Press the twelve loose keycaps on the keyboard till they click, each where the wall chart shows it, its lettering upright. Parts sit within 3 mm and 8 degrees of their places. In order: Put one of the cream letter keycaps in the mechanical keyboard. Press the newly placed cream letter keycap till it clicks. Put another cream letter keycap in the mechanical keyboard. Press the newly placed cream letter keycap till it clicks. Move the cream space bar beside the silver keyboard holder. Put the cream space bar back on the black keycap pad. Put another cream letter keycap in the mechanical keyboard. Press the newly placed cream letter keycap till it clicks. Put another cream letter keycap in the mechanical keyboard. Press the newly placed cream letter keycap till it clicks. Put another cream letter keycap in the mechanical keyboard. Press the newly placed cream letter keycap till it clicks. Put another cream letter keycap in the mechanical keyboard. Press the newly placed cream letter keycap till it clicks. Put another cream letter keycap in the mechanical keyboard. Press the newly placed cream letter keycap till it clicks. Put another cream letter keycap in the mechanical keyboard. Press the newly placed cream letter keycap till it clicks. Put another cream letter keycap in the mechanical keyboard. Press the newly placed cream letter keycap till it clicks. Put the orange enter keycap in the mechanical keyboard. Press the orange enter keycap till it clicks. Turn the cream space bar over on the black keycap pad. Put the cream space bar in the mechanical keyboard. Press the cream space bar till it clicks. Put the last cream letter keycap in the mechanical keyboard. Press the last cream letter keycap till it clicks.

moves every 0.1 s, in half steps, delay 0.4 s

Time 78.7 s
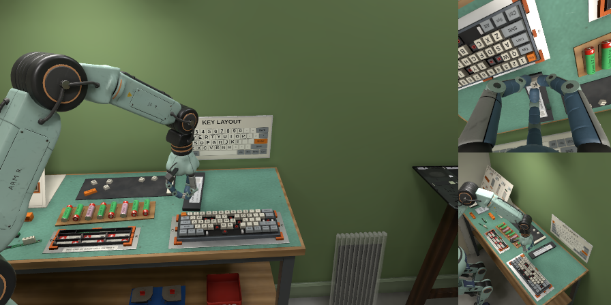C530 R470653459499600500430499572014t500485647i512507646m486508646e417547404

R595528465
R564536476501498497500
R531538489
R509526499
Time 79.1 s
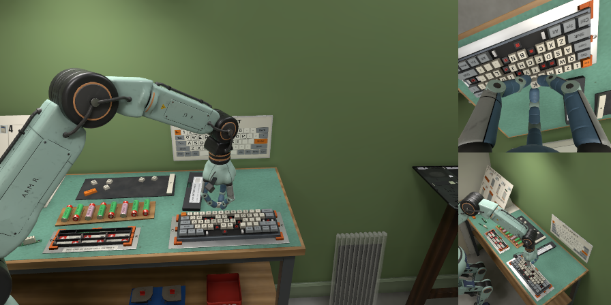C530 R496655450499600500429499570014t500485647i512507646m486508646e431555403

R503514501
R500504500
hold
hold
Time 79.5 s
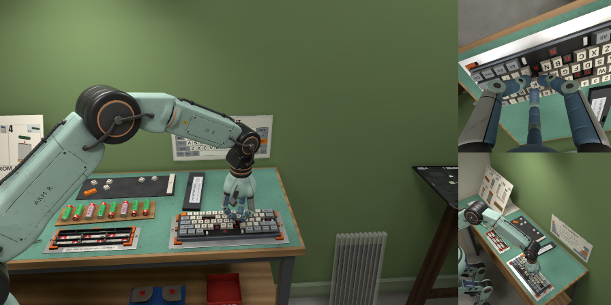C530 R508662445500600500428500570014t500485647i512507646m486508646e441563403

R498498501500502500500t500504498i497498499m503497498
R497498499500504500500
R497498499
hold
hold
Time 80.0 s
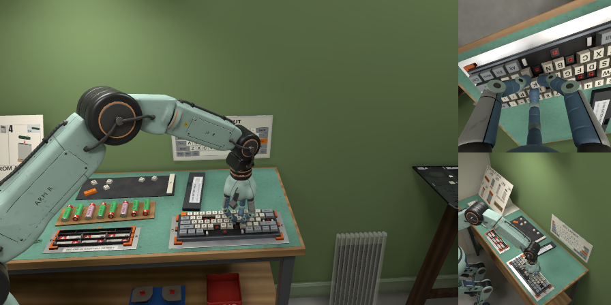C530 R508663445500600500428500570014t500485647i512507646m486508646e442563403

hold
Rt500502499i498499499m502498499
Rt500500501i499500500m501500500
Rt500498500i502501500m498501500
Rt500497500i503502500m497502500
hold
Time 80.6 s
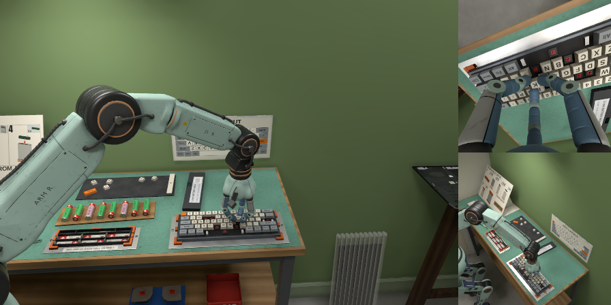C530 R508663445500600500429500571014t500486646i512507647m486508646e441563403

Ri503502500m499500500
Rt500499500m501500500
Rm501500500
Rt500499500
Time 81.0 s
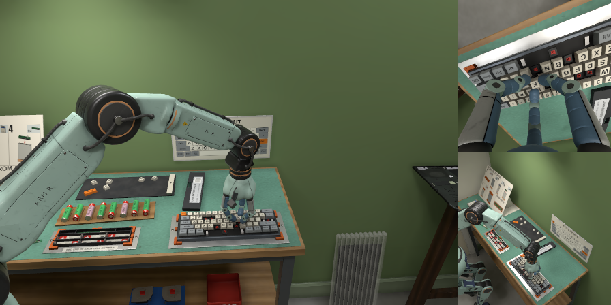C530 R508663445500600500429500571018t500483647i514508647m484509646e441563403

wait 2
R500498500t500505500i495497500m503498501
R500496500
R501496502t500505500i495497500m504497500
R502498503t500505500i495497500m505497500
Rt500505500i495497500m505497500
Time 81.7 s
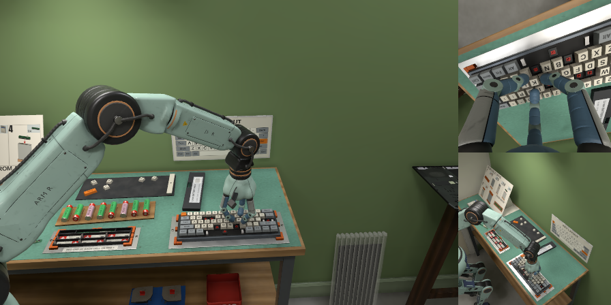C530 R508663445500600500429500571022t500481647i516510647m484509646e441563403

R499502503t500505500i495497500m505497500
Rt500505500i494497499m506497499
R501504502t500505500i495497499m506497499
R500510500t500504498i495497497m505497497
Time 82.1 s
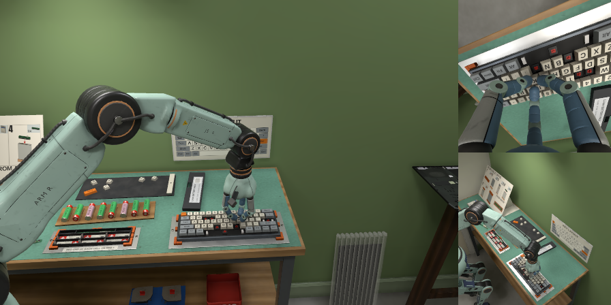C530 R508662446500600500429500571009t500488647i510506647m489506647e441563403

R500516500t500505497i493496496m506496496
R499524498t500507496i490494495m509495495
R500528500
R500528500
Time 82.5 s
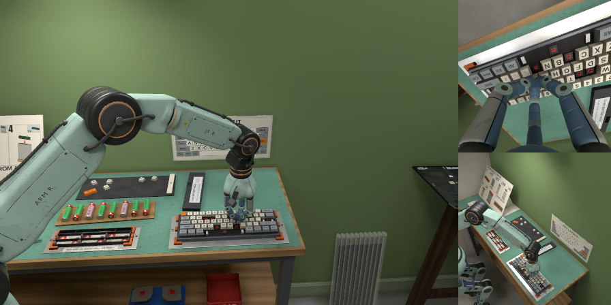C530 R508662446500600500429500571000t500493648i507504648m493504648e442564403

hold
hold
R502508499t500505497i494496496m507497496
R497488502t500495500i503501499m498502499
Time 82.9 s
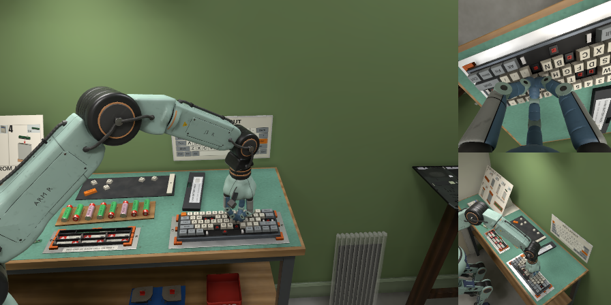C530 R508663446501600501429500571000t500493647i505503647m493503647e442564403

R472464519t500485500i513507500m488507500
R442446539500502500500t500483500i516509500m485509500
R417456559500506500500t500487500
R403478568500510500500
R398490574498512501500
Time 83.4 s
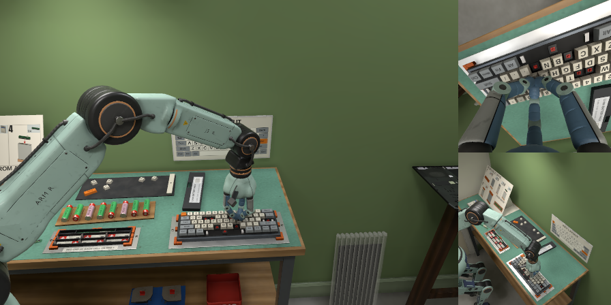C530 R507661447500600500429500571002t500490646i507504646m492504646e441563403

R394496576498514501500
R393500574500516500500
R395500573501516502500
R393500574501516502500
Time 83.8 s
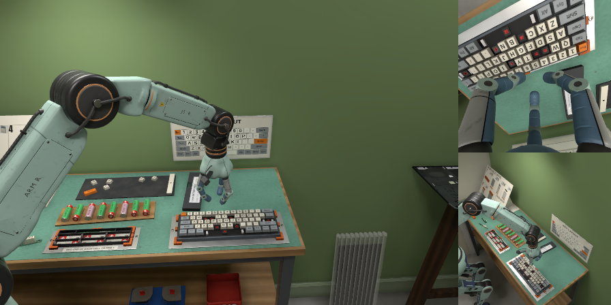C530 R488653460501600500434500575034t500475647i522512647m479512646e430556406

R398500574500516500500
R394500576500516500500
R395504573501514502500
R393510574501514502500
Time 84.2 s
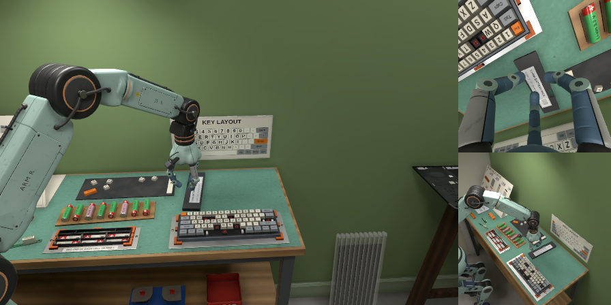C530 R465653476500600500443501582035t500474647i522513647m478513646e420554412

R400518570501514502500
R409536566501510502500
R423552554500506500500
R456554532
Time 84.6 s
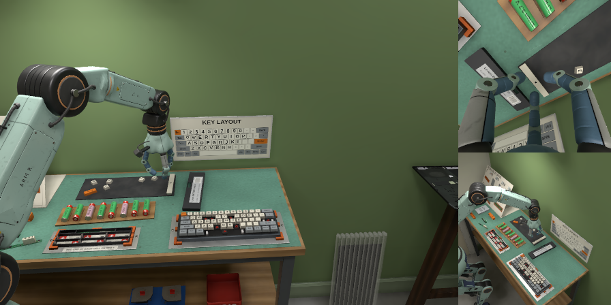C530 R441654493500600500453501588035t500474647i522513647m478513646e410557418

R482546512
R495526503
hold
hold
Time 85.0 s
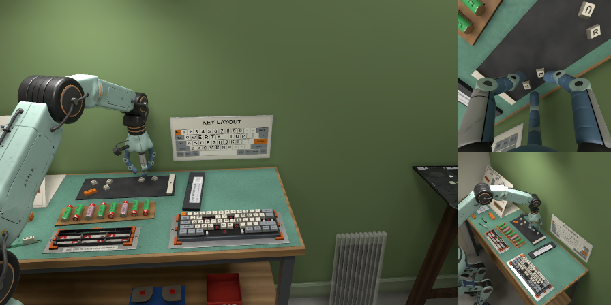C530 R422662506500600499459501591035t500474647i522513647m478513646e403565428

hold
R502506499t500505500i495498500m504498500
R502514499
R500514500t500505500i495497500m504498500
R500510500t500505500i495497500m504498500
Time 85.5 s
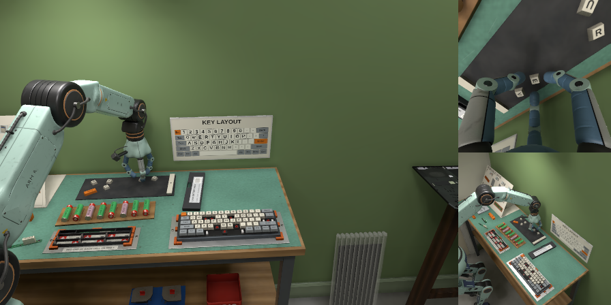C530 R421667507500600499459501591035t500474647i522513647m478513646e403569430

R500506500t500505500i495497500m504498500
R500504500t500505500i495497500m504497500
Rt500505500i495497500m504497500
Rt500505500i495497500m504497500
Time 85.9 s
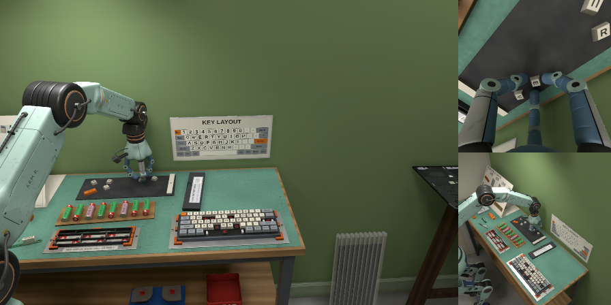C530 R421669507500600500459501591026t500479647i518511647m481511647e403569431

Rt500501499i498499499m501499499
Rt500503498i494497497m505497497
hold
Ri495497497
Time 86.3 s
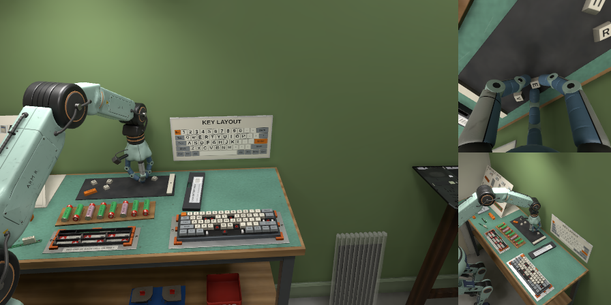C530 R421670507500600500459500591016t500485647i513508647m485508647e403570431

R500498500
R502484499i496497498
R505464497501502502500
R518444483501506502500
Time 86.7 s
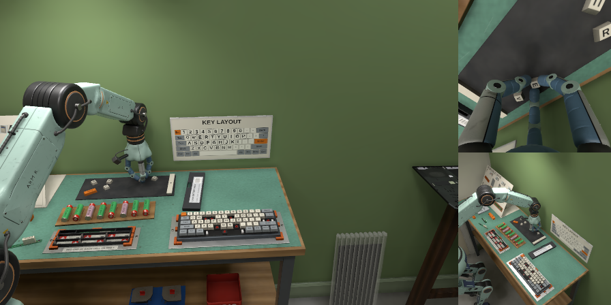C530 R421670507500600500459500591014t500485647i512507647m486508646e403570431

R534436468500514500500
R555444446499528498500
R575460428500540500500
R585476419500550500500
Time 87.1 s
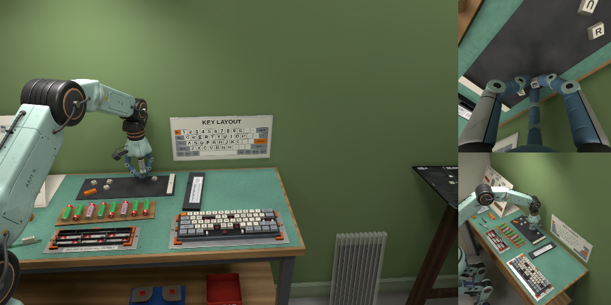C530 R422665506500600500460500592014t500485647i512507647m486508646e403568429

R587488417499556498500
R587496417497558499500
R585500419498556501500
R588502416500558500500
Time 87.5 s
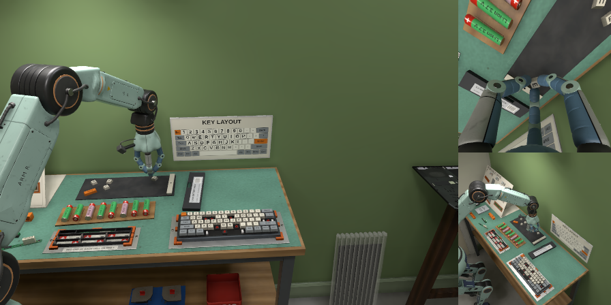C530 R436654493500600501483499599014t500485647i512507647m486508646e406557420

R587502417499556498500
R586504416497554499500
R583510420499548498500i496498498m503497498
R578520426499538498500
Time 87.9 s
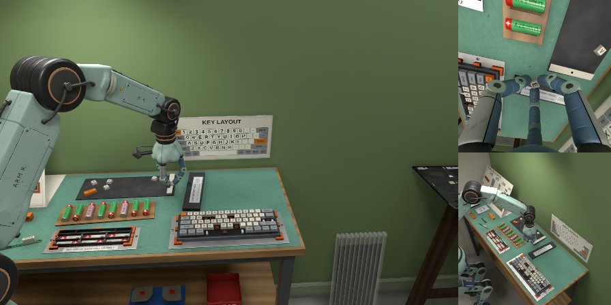C530 R455653475499600501527500596014t500485647i512507647m486508646e413551411

R565528439500522500500
R541534460500510500500
R521536481499504498500
R506524494
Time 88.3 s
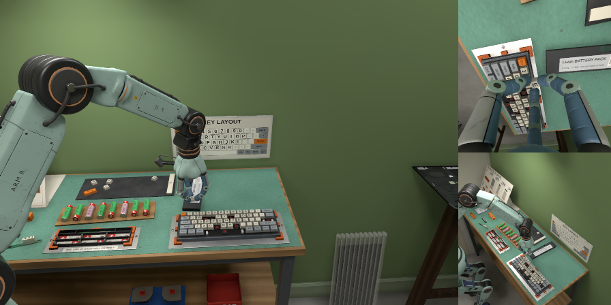C530 R474655456500600501562499579014t500485647i512507647m486508646e420548404

R500512500
hold
hold
hold
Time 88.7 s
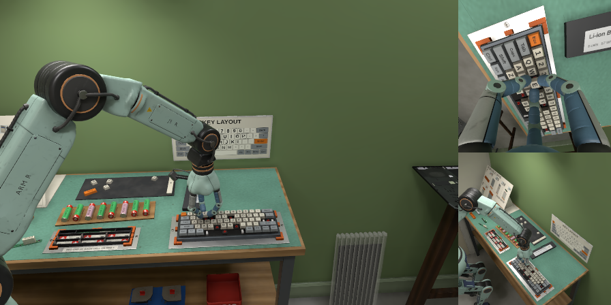C530 R482662449500600500568500574014t500485647i512507647m486508646e426551403

R500500500t500502499i498499499m502499499
Rt500499500i499500500m501500500
Rt500498500i502501500m498501500
Rt500497500i503502500m497502500
hold
Rt500498500i503502500m499501500
Ri502501500
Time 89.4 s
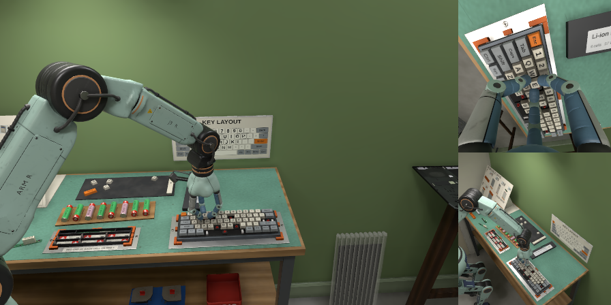C530 R482663449500600500568500574015t500485647i512507647m486508646e426551403

hold
hold
hold
R500496500t500505500i495497500m504498500
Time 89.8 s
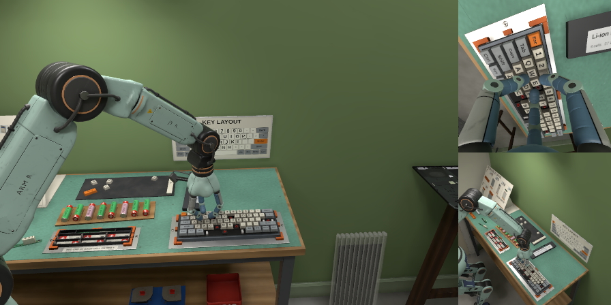C530 R482663449500600500568500574022t500481647i515509647m483510646e426551403

R500494500
R503494501t500505500i495497500m504498500
Rt500505500i495497500m504498500
R503500501t500505500i495497500m504498500
R503502501t500505500i495497500m504497500
R503502501t500505500i495497499m504497500
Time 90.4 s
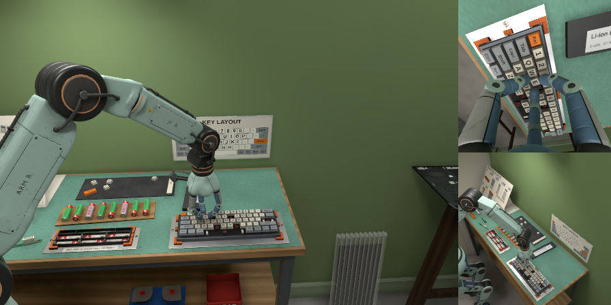C530 R482662449500600500568500574016t500485647i513508647m485508647e426551403

R503504501t500505500i496497499m504497500
R500504500m505498500
R500504500500502500500t500502499i498498499m502499499
R500506500500514500500t500506497i493495496m507496496
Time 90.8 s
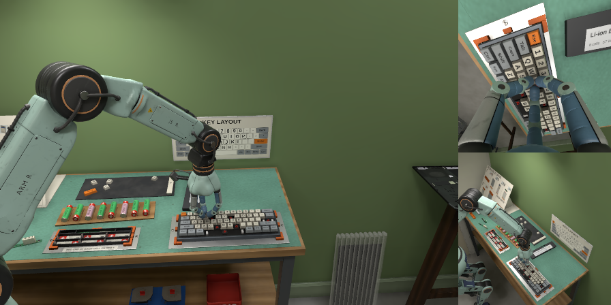C530 R483662449500600500568500574004t500491647i508505647m490506647e427551403

R500508500500524500500t500508496i490494495m509495495
R500510500498518501500
R499516498i491494495
R499522498
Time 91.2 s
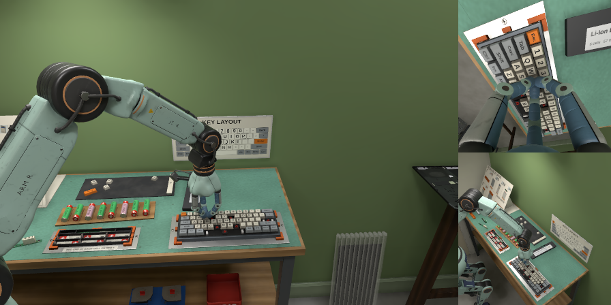C530 R483662449500600500568500573000t500493648i506504648m492504648e427552403

R499528498
R501528497
hold
hold
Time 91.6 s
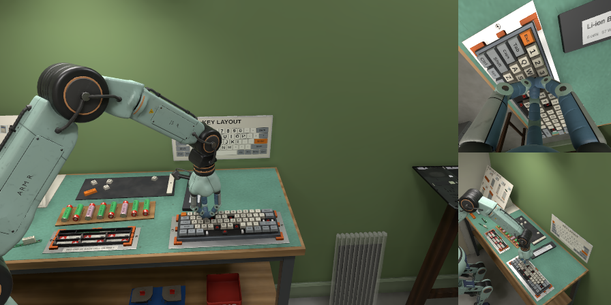C530 R483663449500600500576500565000t500494647i506504647m493504647e427552404

R501510497t500505497i493495496m506497496
R496490501t500495499i503501498m497502498
R472466512500498500500t500484500i513507500m488507500
R444448528502494499500t500482500i516509500m485509500
R417456541500486500500t500486500
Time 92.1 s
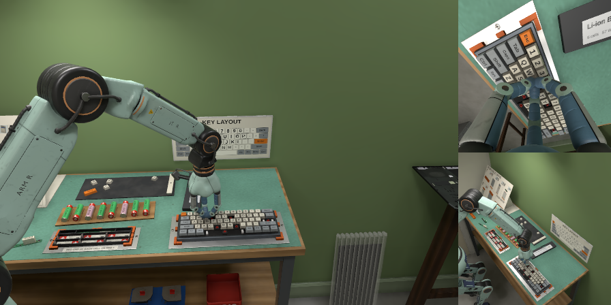C530 R483663449500600500576499565000t500494647i506504647m493504647e427552404

R399476551498480501500
R389490558500472500500
R387494557500468500500
R388498556500466500500
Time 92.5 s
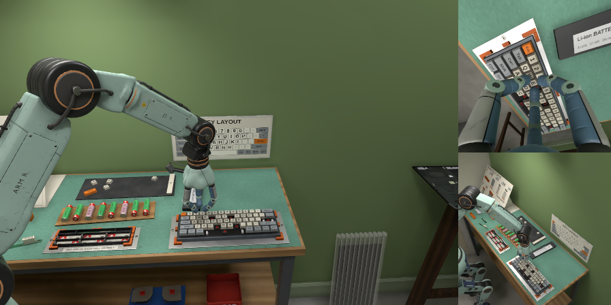C530 R477656452500600501575499566021t500480647i515509646m484509646e422548402

R388500559501464502500
R389500558499464503500
R388500556499464503500
R392502554501466502500
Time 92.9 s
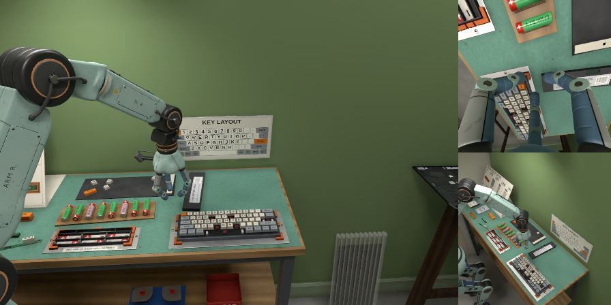C530 R453653464501600500560500580036t500474646i522513647m478513646e411544404

R389504558501466502500
R391510557501468502500
R394520554501470502500
R407536548501478502500
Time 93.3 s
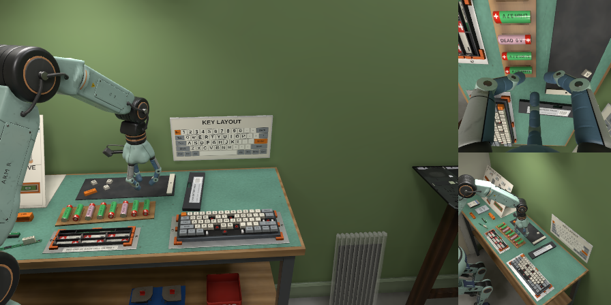C530 R428653477500600500536500593036t500474646i522513647m478513646e402545408

R425550539500488500500
R455552523500494500500
R480546509
R497526502
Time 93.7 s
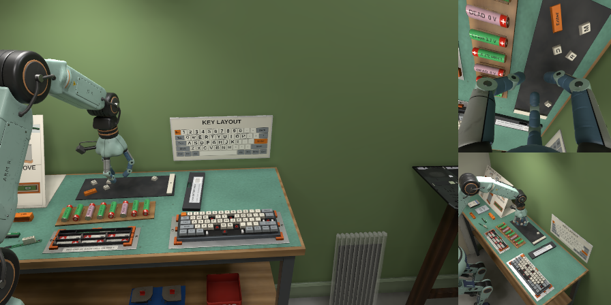C530 R404655489500600500512500599036t500474646i522513647m478513646e394549415

hold
R500500500501500502500
R500500500
hold
